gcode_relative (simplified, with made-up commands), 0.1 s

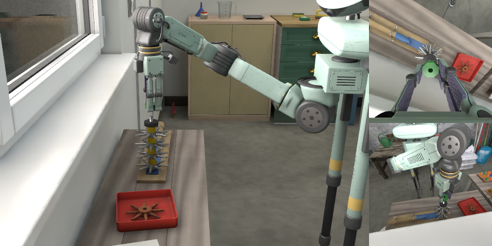R 740 156 238, 0 1 -100, -51 86 1, 34. Base. Camera 521 1411 644, 9 -93 -35, -100 -9 0

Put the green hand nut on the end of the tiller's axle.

G91 G1 X-0.1 Y-0.5 Z-2.7 A-0.2 B-0.1 C0.1 S28.3
